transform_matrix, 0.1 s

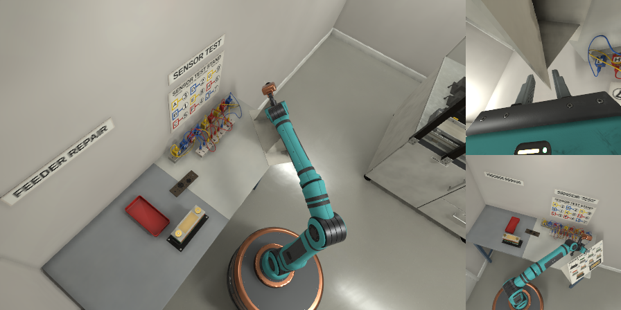R 613 -470 263, 34 -70 -62, 52 69 -50, 35. Camera 302 538 1339, 22 -48 -85, -77 -62 15
matrix: -0.781 0.522 0.342 0.613 0.155 0.693 -0.704 -0.470 -0.604 -0.497 -0.622 0.263; gripper: 0.035

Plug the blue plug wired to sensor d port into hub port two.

matrix: -0.781 0.523 0.341 0.611 0.155 0.692 -0.705 -0.472 -0.605 -0.498 -0.622 0.259
